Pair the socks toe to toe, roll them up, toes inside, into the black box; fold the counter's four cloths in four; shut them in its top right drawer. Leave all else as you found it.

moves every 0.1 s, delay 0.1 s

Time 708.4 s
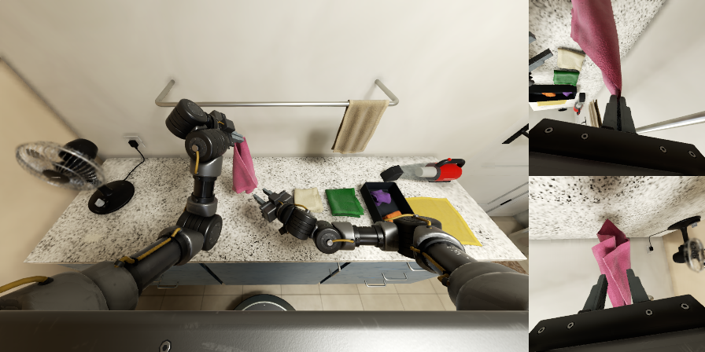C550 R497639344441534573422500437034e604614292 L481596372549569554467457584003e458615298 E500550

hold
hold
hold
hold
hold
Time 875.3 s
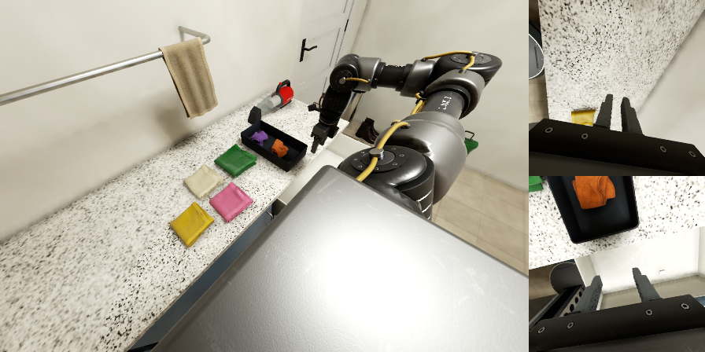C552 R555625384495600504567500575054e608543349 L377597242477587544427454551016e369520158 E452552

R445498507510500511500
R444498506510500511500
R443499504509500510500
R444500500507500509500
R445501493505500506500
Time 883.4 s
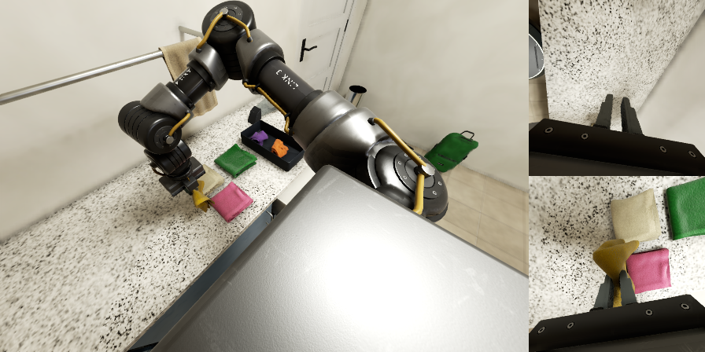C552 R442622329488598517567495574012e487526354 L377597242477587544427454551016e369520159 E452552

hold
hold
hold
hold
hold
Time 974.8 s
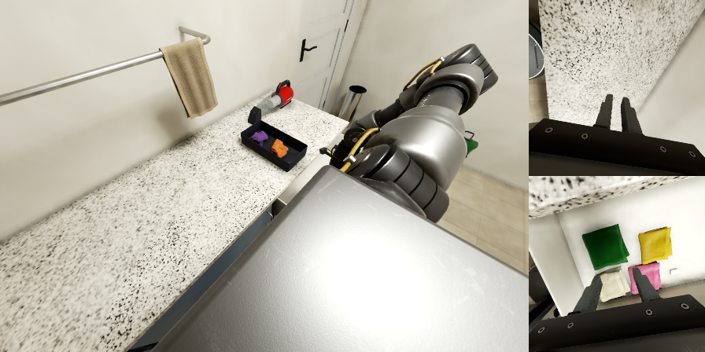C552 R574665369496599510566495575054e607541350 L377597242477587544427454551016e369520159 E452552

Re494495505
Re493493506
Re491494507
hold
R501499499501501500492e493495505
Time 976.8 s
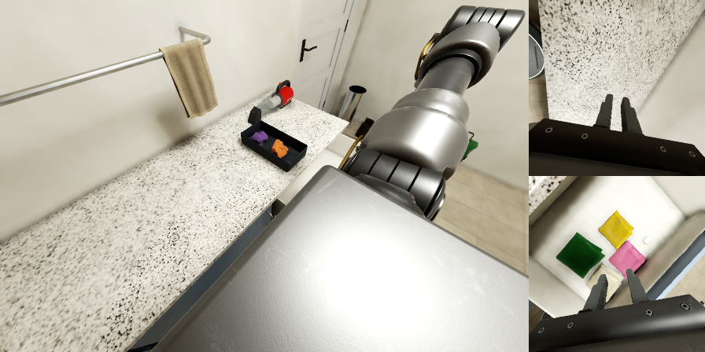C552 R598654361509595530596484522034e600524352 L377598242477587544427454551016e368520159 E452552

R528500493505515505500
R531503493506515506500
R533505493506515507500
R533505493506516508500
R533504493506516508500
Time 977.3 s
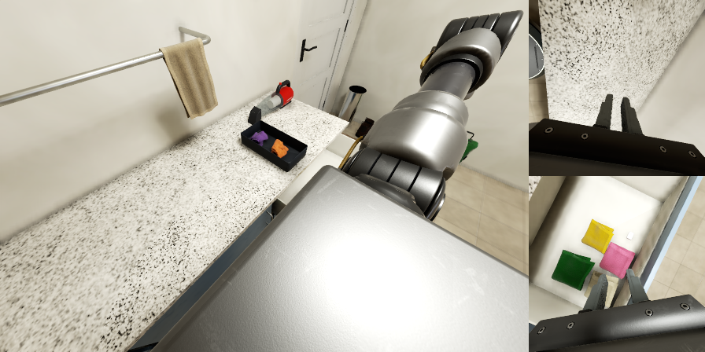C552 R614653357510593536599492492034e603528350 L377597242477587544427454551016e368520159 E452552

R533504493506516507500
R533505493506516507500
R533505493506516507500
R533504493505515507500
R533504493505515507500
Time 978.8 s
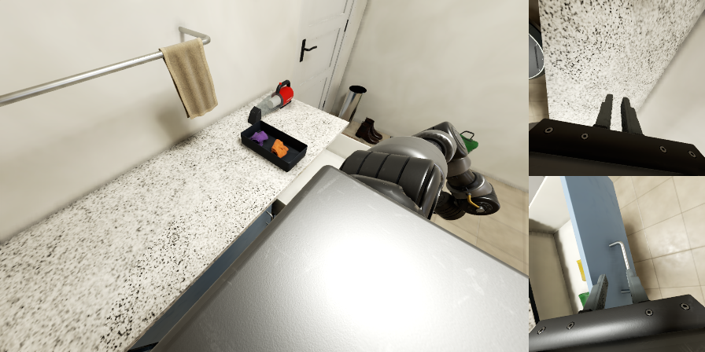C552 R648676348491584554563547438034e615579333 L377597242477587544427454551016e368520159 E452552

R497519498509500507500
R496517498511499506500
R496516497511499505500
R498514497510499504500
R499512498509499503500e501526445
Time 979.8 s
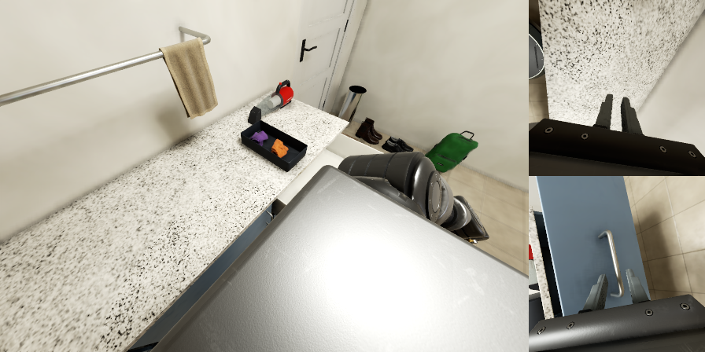C552 R645690346475566571553571453034e619602295 L377597242477587544427454551016e369520159 E452552

hold
R500503503
R500506506e498505491
R500508507e498505493
R498508509501500501500e498504498
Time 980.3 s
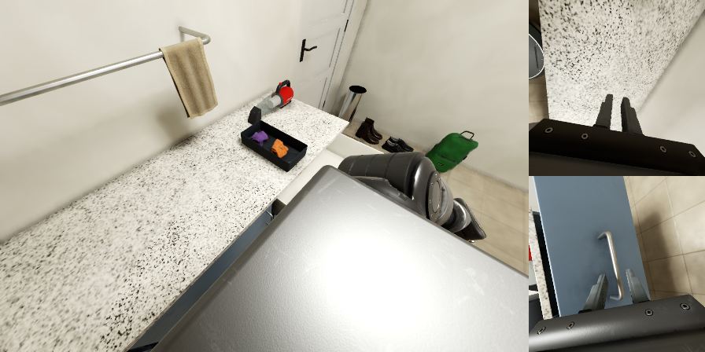C552 R645691347475566571553571453034e619603294 L377597242477587544427454551016e369520159 E452552

R498508508e497503501
R498506507e497502504
hold
hold
hold
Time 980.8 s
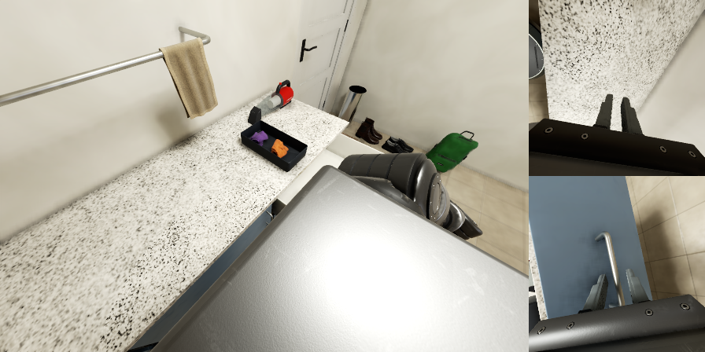C552 R644694351475565572553572454034e617605294 L377597242477587544427454551016e368520159 E452552

hold
R500500500500500501500
R500500500500500501494
hold
hold
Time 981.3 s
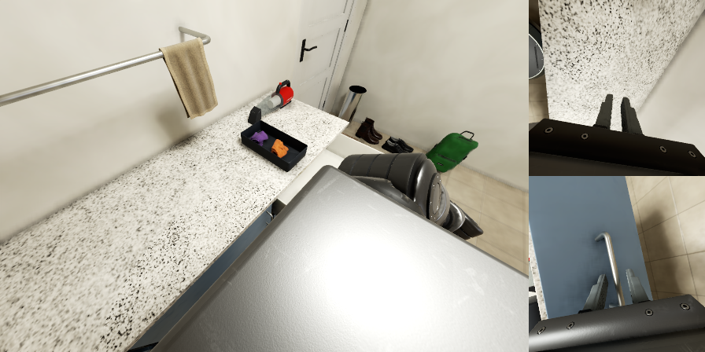C552 R644694351474564572552572454034e617605294 L377597242477587544427454551016e369520159 E452552

hold
R500500500500500500494
hold
R500500500500500500494
hold
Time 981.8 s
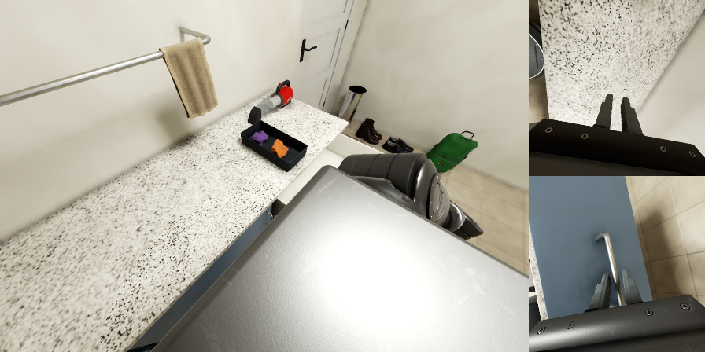C552 R645694350474564572552572454016e617605294 L377597242477587544427454551016e369520159 E452552

R500500500500500500494
hold
R501501500500500500497
hold
hold
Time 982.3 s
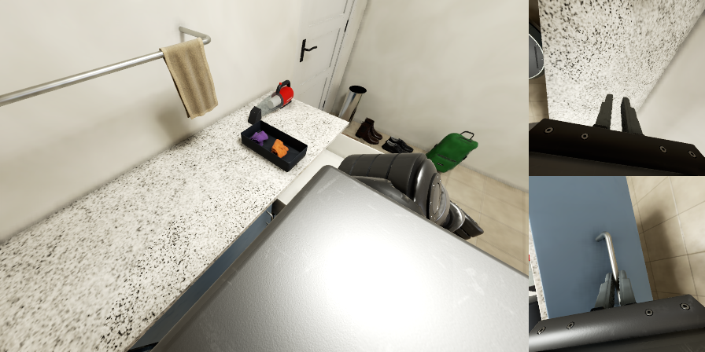C552 R645694351474564572552572455010e618605294 L377598242477587544427454551016e369520159 E452552

hold
R494501505e497502512
R488501511e494502523
R482501516500499502500e492502526
R482501516e493501521
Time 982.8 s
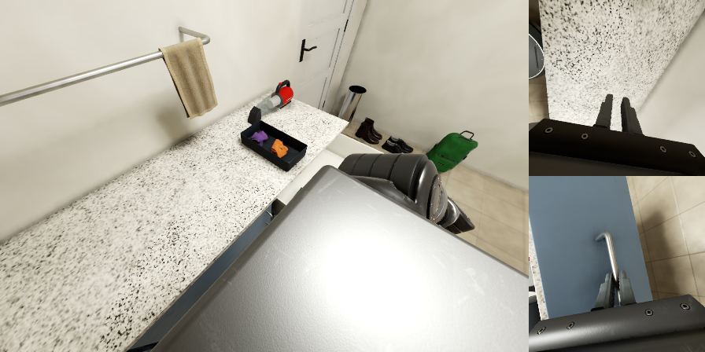C552 R642694353474564572552572455010e616605298 L377597242476586544427454551016e368520159 E452552

R481501517499499502500e493501521
R480501517500499503500e493500523
R480501518500499503500e493499523
R480501518500499502500e493498521
R478501519499498502500e492497521
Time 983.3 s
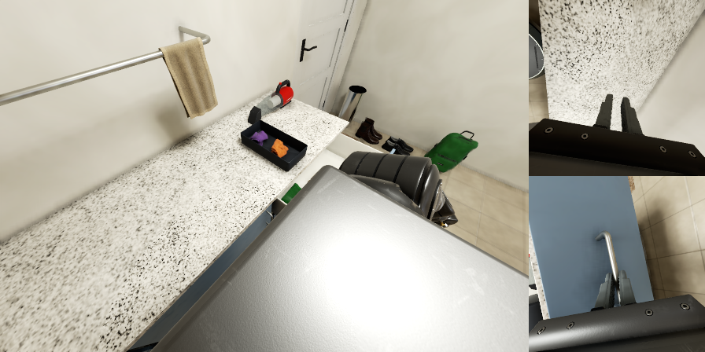C552 R633694361471563572551574456010e613605310 L377597242477586544427454551016e369520159 E452552

R477501521499498503500e491496522
R476501521e493497522
R475501522500499503500
R474501523500498503500
R474501523500498503500
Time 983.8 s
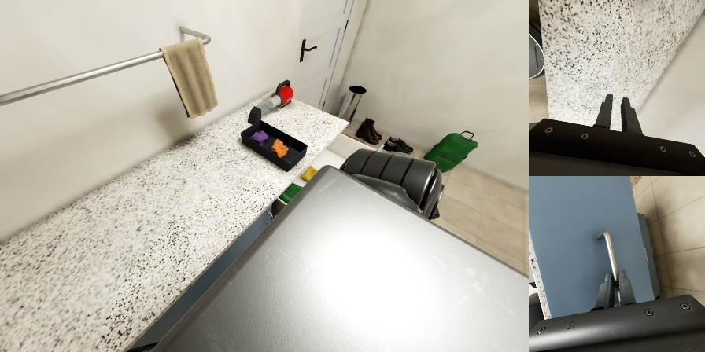C552 R621694371466562571550576457010e609603321 L377597242477587544427454551016e369520159 E452552

R474501523500498502500
R474501523500498502500
R473501523499498503500
R474501523499498503500
R474501523500498503500
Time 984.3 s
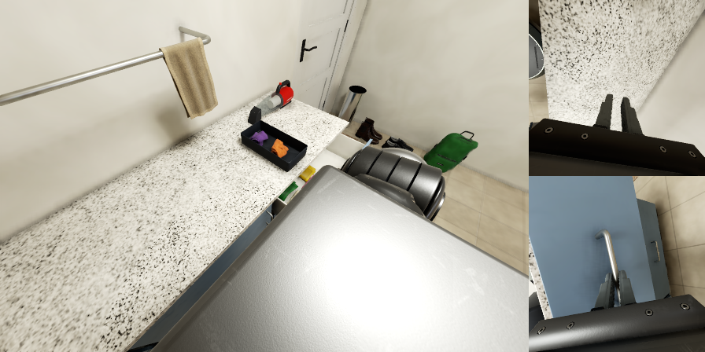C552 R607694383462561569548577459010e604600331 L377597242477587544427454551016e369520159 E452552

R475501522500498502500
R475501522500498502500
R476501521500498503500
R477501520
R478501519500499502500
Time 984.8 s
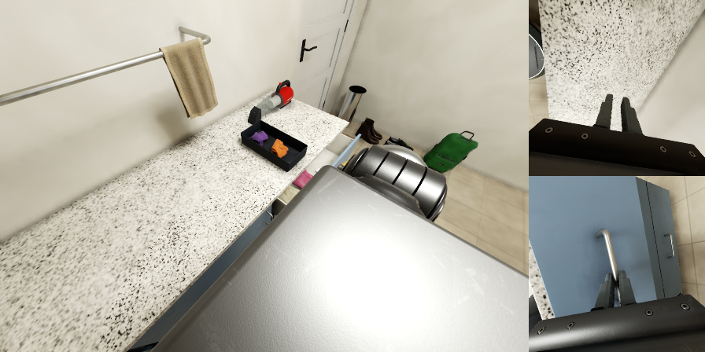C552 R595694394457559568546579460010e599599337 L377597242477587544427454551016e369520159 E452552

R479501519500498502500
R480501517499498502500
R481501516499499502500e489502508
R481500516500499502500
R482500515500499502500
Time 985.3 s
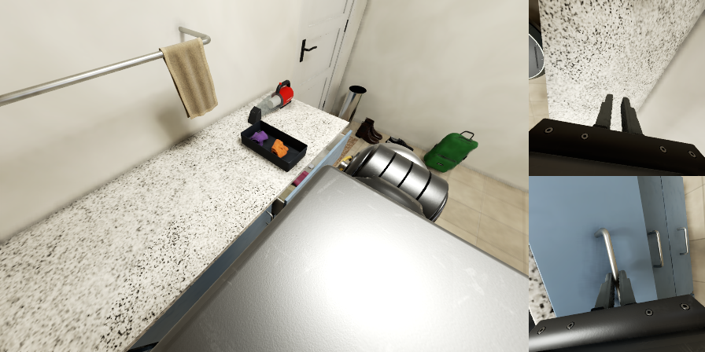C552 R584694403454558567545581461010e594600341 L377597242477586544427454551016e368520159 E452552

R483500515500499502500
R484500514500499502500
R485500513500499502500
R489501509
R494501505
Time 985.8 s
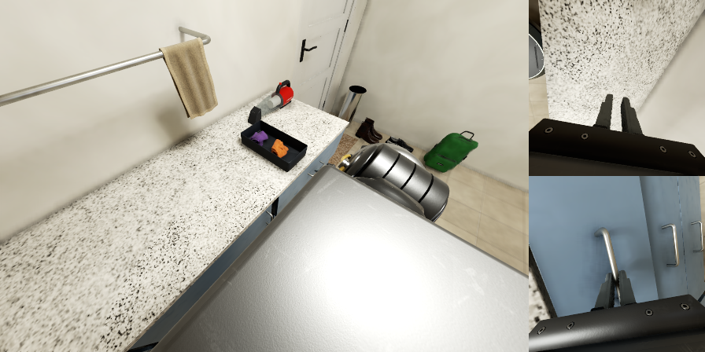C552 R576694410451556567543582462010e590601343 L377597242477587544427454551016e368520159 E452552

R497501502499500500500
R497501502
R496501503
R496501503
hold
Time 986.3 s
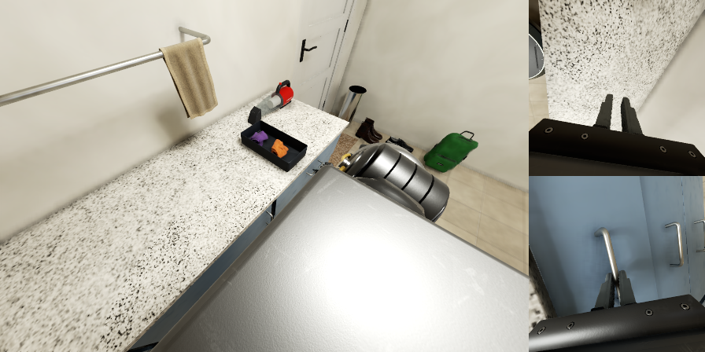C552 R574694412451556567543582462010e589601344 L377597242477587544427454551016e368520159 E452552

hold
hold
R498501501
R497501502
R496501503
R496501503
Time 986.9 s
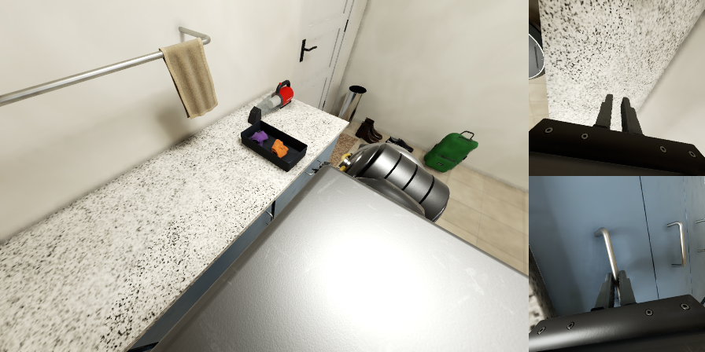C552 R573694413451556567543582462010e588601344 L377597242477587544427454551016e368520159 E452552

hold
hold
hold
R499500501500500501522
R501500499
hold
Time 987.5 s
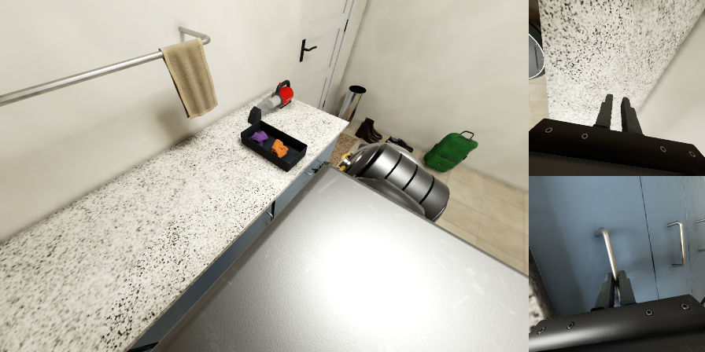C552 R573694412451556566543582462012e588601344 L377597242477587544427454551016e368520159 E452552

R501500498
R505495493
R510489488
R514485484
R514485482
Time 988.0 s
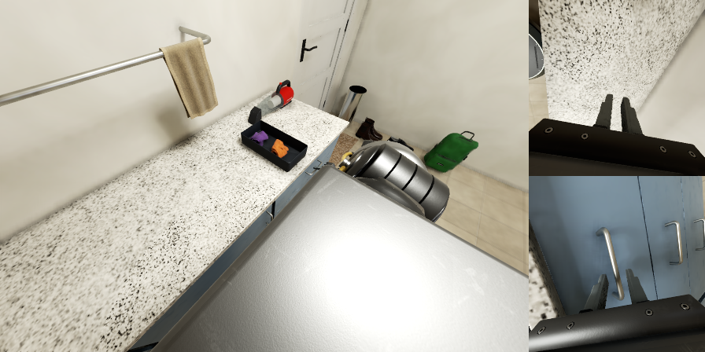C552 R576691409451556566543582462032e590598345 L377597242477587544427454551016e369520159 E452552

R514484480
R514482479
R516481478
R517480477
R516481478e516481496
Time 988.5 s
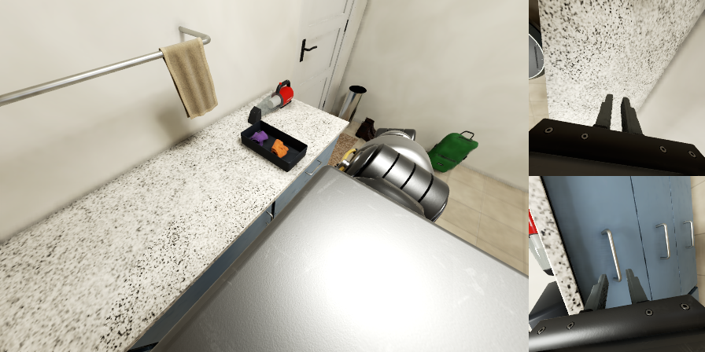C552 R584682398451556566543582462032e598587347 L377597242477587544427454551016e369520159 E452552

R516481478e517481494
R514482480
R513484482
R512486484
R511489486e509490495
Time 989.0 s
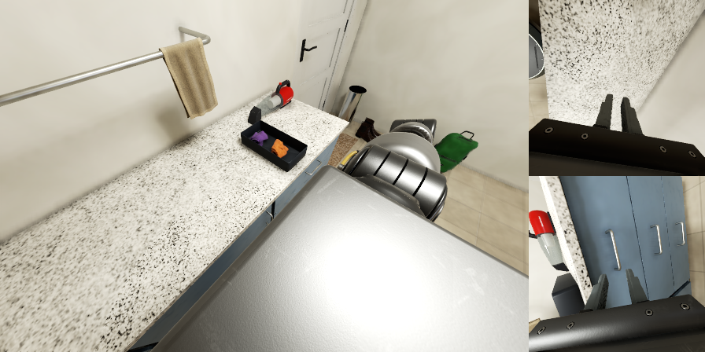C552 R592673387451556566543582462032e605578345 L377597242477587544427454551016e368520159 E452552

R506493491
R502497497
hold
hold
hold
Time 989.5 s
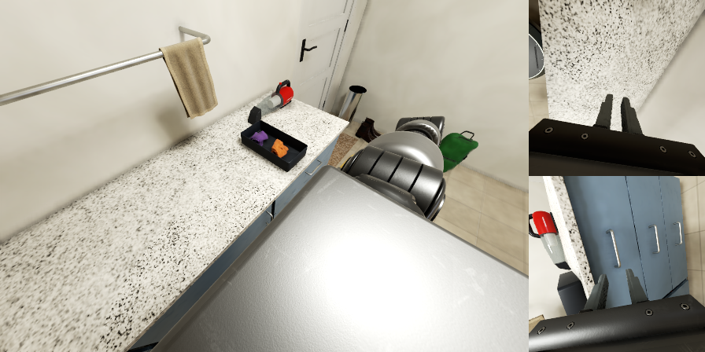C552 R594670384451556566543582462032e607576344 L377597242477587544427454551016e369520159 E452552

hold
hold
hold
hold
hold
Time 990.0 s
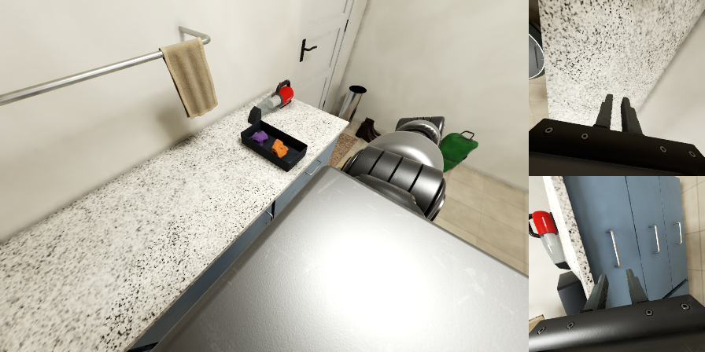C552 R594670384451556566543582462032e607576344 L377597242477587544427454551016e369520159 E452552

hold
hold
hold
hold
hold
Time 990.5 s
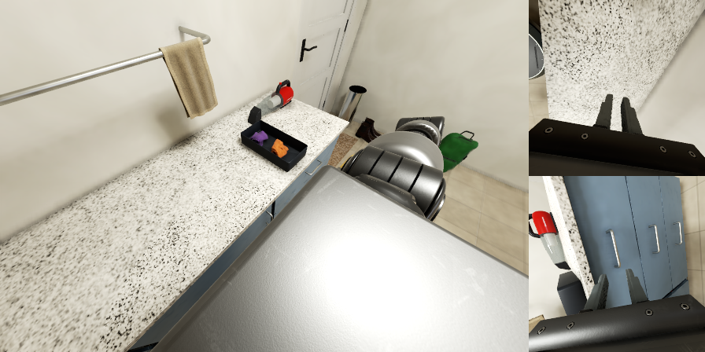C552 R594670384451556566543582462032e607576344 L377597242477587544427454551016e369520159 E452552

done
